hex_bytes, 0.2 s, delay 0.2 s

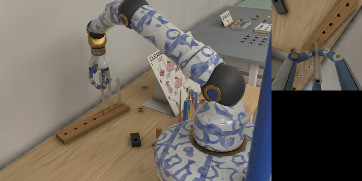R -177 608 1158, -2 100 0, -79 -1 62, 8, tips 0 -12 146, 11 6 146, -10 5 146. Base. Camera 785, -2 48 87, 100 5 0

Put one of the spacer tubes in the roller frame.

7D65B87477FC80182DFFF800800800800800800800800800800800800
